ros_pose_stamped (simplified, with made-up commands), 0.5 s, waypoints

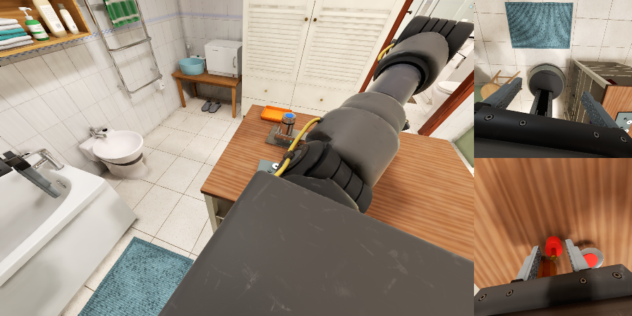R -74 -846 30, 0 0 -100, -12 99 0, 46. L 457 9 285, 0 0 -100, 0 -100 0, 110. Base. Head -59 46. Camera 92 -71 543, 36 -60 -72, -86 -52 0
right_pose: {position: {x: -0.0742, y: -0.8455, z: 0.0300}, orientation: {x: 0.061, y: -0.998, z: -0.001, w: 0.002}}
right_gripper: {position: 0.0461}
left_pose: {position: {x: 0.4570, y: 0.0089, z: 0.2848}, orientation: {x: -1.000, y: 0.000, z: 0.001, w: 0.001}}
left_gripper: {position: 0.1100}
base: {forward: 0.0000, left: 0.0000, turn_left: 0.000}
head: {pan: -1.028, tilt: 0.800}

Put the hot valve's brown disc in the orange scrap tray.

right_pose: {position: {x: -0.0435, y: -0.8277, z: 0.0947}, orientation: {x: 0.062, y: -0.998, z: -0.001, w: 0.002}}
left_pose: {position: {x: 0.4569, y: 0.0097, z: 0.2848}, orientation: {x: -1.000, y: 0.000, z: 0.001, w: 0.000}}
